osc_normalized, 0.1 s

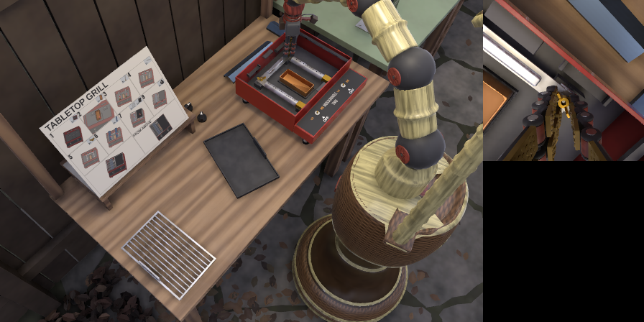R 589 -417 905, -1 0 -100, 48 -88 0, 13. Base. Camera 184 794 2218, 23 -44 -87, -89 -45 0

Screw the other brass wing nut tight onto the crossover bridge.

[0.001, 0.001, -0.004, -0.009, 0.009, -0.309, 1.00, 0.000, 0.000, 0.000]
